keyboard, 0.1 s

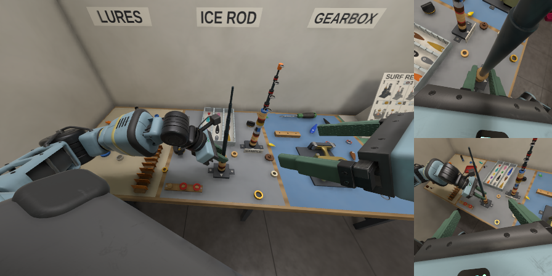R 169 171 152, -44 63 64, 82 0 57, 110. L 56 397 298, 66 74 14, 19 1 -98, 27. Base. Head 26 46. Camera 504, 0 72 70, 100 0 0

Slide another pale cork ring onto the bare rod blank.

L> f5 x3
